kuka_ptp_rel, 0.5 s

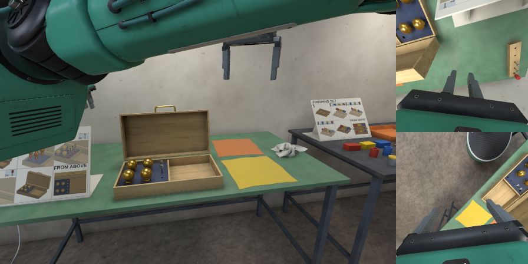R joints 148 83 -127 122 -73 104 -141, 406 -434 477, 0 0 -100, 0 100 0, 110. L joints 91 77 -91 134 78 -86 72, 443 349 336, 20 5 -98, -27 96 0, 27. Torso joints 782. Base. Camera -116 -583 494, 82 48 -30, 50 -87 -2

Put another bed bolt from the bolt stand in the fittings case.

R: PTP_REL {A1 -0.04, A2 -0.06, A3 -0.02, A4 -0.05, A5 0.00, A6 -0.05, A7 -0.02}
L: PTP_REL {A1 -3.94, A2 12.85, A3 0.65, A4 -7.40, A5 0.08, A6 6.34, A7 -19.52}
